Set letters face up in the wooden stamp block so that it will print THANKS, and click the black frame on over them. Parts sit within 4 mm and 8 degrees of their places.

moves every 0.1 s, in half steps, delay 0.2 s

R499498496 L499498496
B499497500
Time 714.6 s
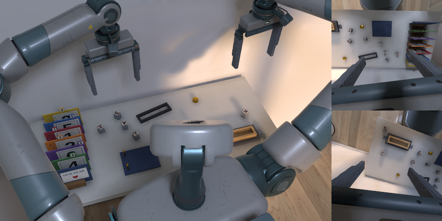C550 R568697470500600500410500457128e633635415 L458695441500600500410500457128e394642386

B495488500
R501498497 B491475500
B486463500
B483453500
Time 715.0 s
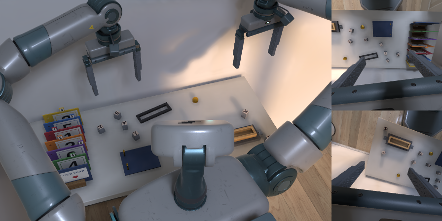C550 R570697470501600500410500457128e635636415 L460696441501600500410500457128e396642386

B479446500
B478441500
B477439500
B478440500
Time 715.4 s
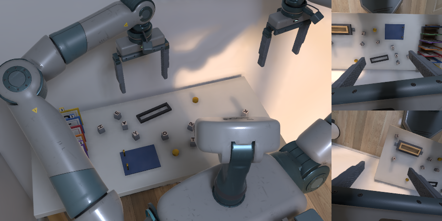C550 R593697472500600500410500457128e655636417 L483695443500600500410500457128e416642388

B479443500
B481449500
B484457501
B488468500
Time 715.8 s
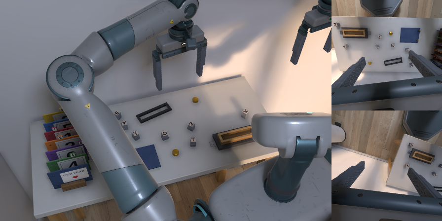C550 R620698474500600499410500457128e681636419 L510695445500600500410500457128e443642390

B492479500
hold
hold
hold
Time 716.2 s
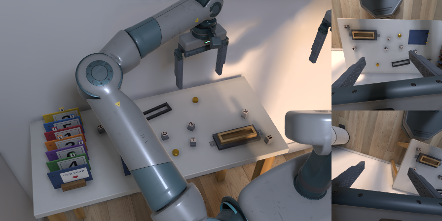C550 R633697475500600499410499457128e696635421 L523695446500600500410499457128e458642391

L498522494500490500460 B500499500
L503550490500480500460
L502590487500458500460
L494622483500438500460e471538501
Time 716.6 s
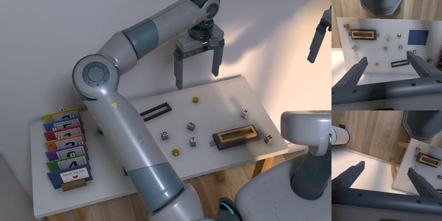C550 R631697475500600500410500457128e697635421 L521697446500600500411500455101e458642391

L486648477500418500460e469542502
L485660475502404499460e472544505
L489666474502398499500e476550510
L492668475502396499500e482552515
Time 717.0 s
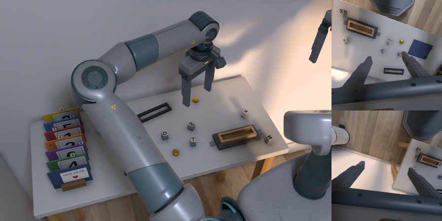C550 R632697475500600500410500457128e697635421 L521716444500600500431499428088e455647392

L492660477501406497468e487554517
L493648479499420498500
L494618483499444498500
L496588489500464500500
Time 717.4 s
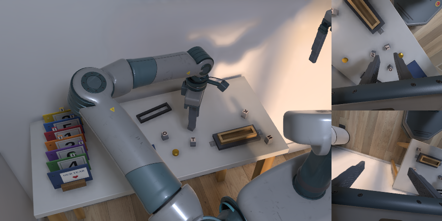C550 R633697476500600500410500457128e697636421 L520743440500600500479500402041e451655393

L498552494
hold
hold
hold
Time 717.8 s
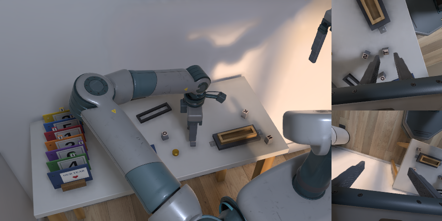C550 R632697476500600500410500457128e697636421 L519757439500600500499500400041e451662396

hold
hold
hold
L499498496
